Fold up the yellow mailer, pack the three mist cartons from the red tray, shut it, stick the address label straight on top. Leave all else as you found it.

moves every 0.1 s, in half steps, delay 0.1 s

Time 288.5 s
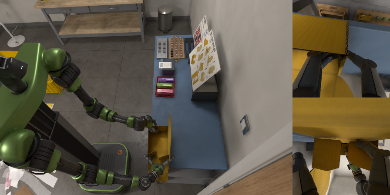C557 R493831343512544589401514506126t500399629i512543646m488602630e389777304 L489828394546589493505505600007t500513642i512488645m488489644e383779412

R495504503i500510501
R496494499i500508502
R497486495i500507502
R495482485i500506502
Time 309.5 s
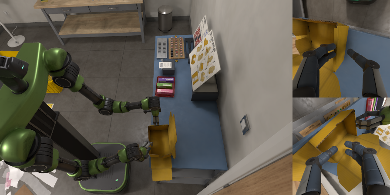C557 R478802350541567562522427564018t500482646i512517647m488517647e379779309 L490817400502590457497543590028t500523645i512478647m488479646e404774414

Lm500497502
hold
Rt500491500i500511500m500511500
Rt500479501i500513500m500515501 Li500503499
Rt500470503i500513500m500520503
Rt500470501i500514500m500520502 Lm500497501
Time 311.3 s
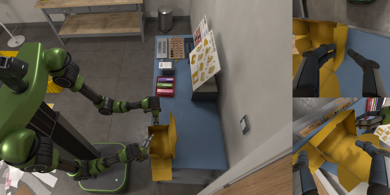C557 R478803350541567562522427565126t500407636i512543646m488593635e379779309 L490817401502590457497543590028t500523645i512478647m488478647e404774414

R578480397477532451500m500505497
R613458336461546421500m500505497
R619428304451548404500m500506496
R598400303444540400500m500505496
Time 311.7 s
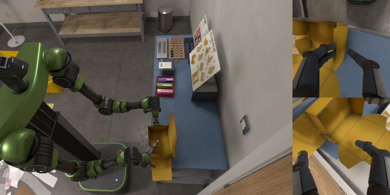C557 R491799333568559544513431571126t500407635i512543646m488600631e376780308 L490817401502590457497543590028t500523645i512478647m488478647e404774414

R574376320439530401500
R548364351434516406500
R525362385430504413500m500503497
R509372426426492423500m500505495 Lm500496501
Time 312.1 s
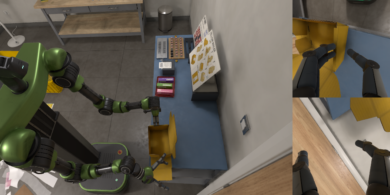C557 R505778303596523517494457590126t500407635i512543646m488600632e368780306 L490817400502590457497543590028t500523645i512478647m488478647e404774414

R501392463424480432500
R493420503431468445500
R490450535447454455500m500504496
R487474554463446465500
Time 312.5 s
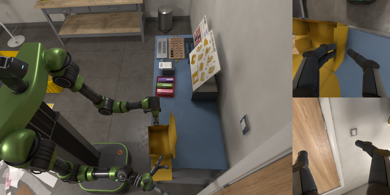C557 R505760297596495526474503597126t500407635i512543646m488601631e363780306 L490817400502590457497543590028t500523645i512478646m488478646e404774414

R484490560472442469500
R478502558475440474500
R469510554477440474500
R463540551469438482500
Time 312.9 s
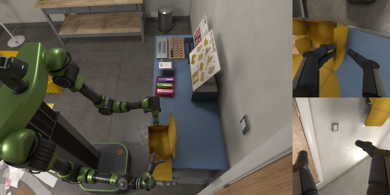C557 R502759308581486557447525581126t500407635i512543646m488602630e363780307 L490817400502590457497543590028t500523645i512478646m488478646e404774414

R459586552456436496500
R452636544441432513500 Lm500495502
R443676532435430532500
R422700510437428549500
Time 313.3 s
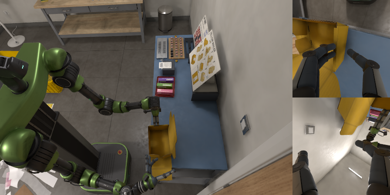C557 R495774317554504584423542548126t500407635i512543646m488602630e368780306 L490817400502590457497543590028t500523645i512478647m488478646e404774414

R399710484442428564500
R402674472455440561500
R432608476471464543500
R466546488
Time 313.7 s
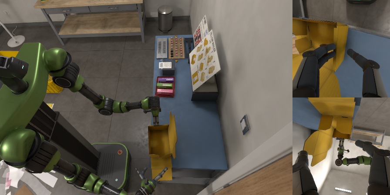C557 R479807315513541590402522504126t500407635i512543646m488602630e376779302 L490817400502590457497543590028t500523645i512478647m488478647e404774414

R488512497494494507500
hold
R500498500
hold
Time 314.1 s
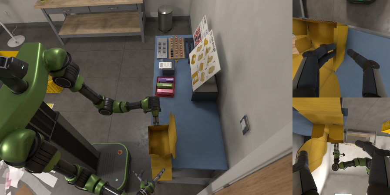C557 R477810314506545589401517498126t500407635i512543646m488602630e378779301 L490817400502590457497543590028t500523645i512478647m488478647e404774414

R505502503
R535520517
R569542531
R595558541
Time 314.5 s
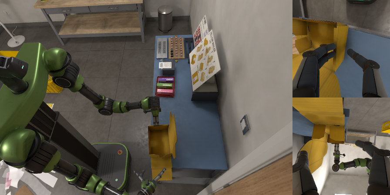C557 R479812315506545589401516498126t500407635i512543646m488602630e379779300 L490817400502590457497543590028t500523645i512478647m488478647e404774414

R600562548
R577556557 Li500504500
R547548569498502500500
R523542577
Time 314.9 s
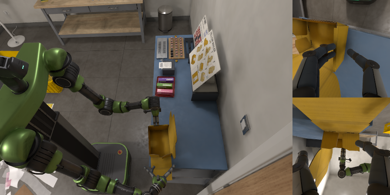C557 R495822324505545589401516498126t500407635i512543646m488602630e394776298 L490817400502590457497543590028t500523645i512478647m488478647e404774414

R511536577 Lm500494502
R505524555
hold
Li500503500m500499500
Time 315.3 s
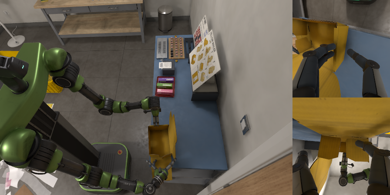C557 R497828335506546589401516498126t500407635i512543646m488602630e396775300 L490817400502590457497543590030t500523645i512478646m488474648e404774414

Lm500504499
Lm500505498
hold
hold
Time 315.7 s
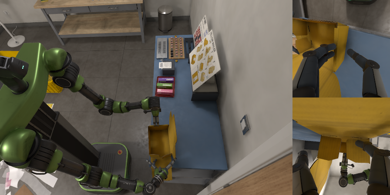C557 R497828335506546589401517499126t500407635i512543646m488602630e396775301 L490817400502590457497543590028t500523645i512479646m488477647e404774414

hold
R500498502 Li500502501
Lm500501500
Li500501501
Lm500502500
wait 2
R498500516
R497502530 Li500501501
R497504538
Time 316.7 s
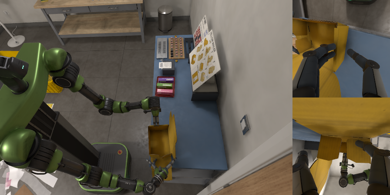C557 R497828337506546589401517499126t500407635i512543646m488602630e396775301 L490817400502590457497543590028t500523645i512479646m488478647e404774414

R497506536 Li500500501
R498504533
R497504530i500500501
R499506522
